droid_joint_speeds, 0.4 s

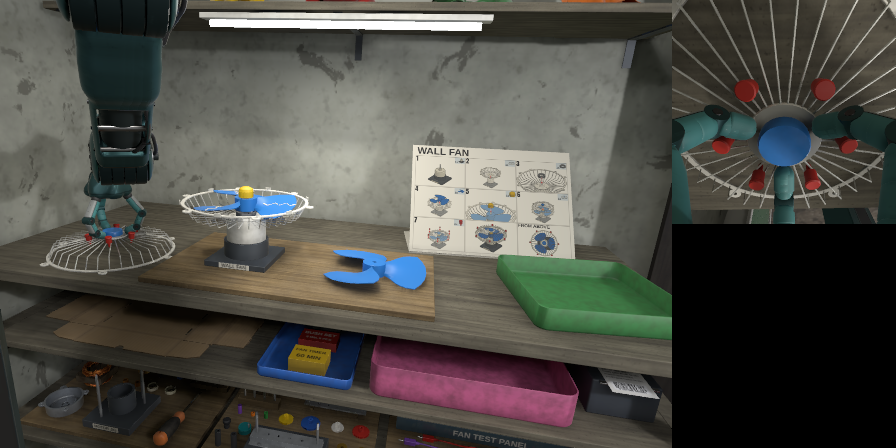R joints -86 46 52 14 -61 158, 102 602 43, 0 0 -100, 26 -97 0, 51, tips 0 -34 138, 30 17 139, -29 17 139. Torso joints 684. Base. Camera 15 -513 370, 52 81 -27, 85 -53 5

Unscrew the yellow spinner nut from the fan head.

[0.00, 0.03, 0.23, -0.03, -0.25, 0.07, 0.64, 0.000, 0.000, 0.000, 0.000, 0.000, 0.000, 0.000, 0.000, 0.000, 0.000, 0.000, 0.000, 0.000]
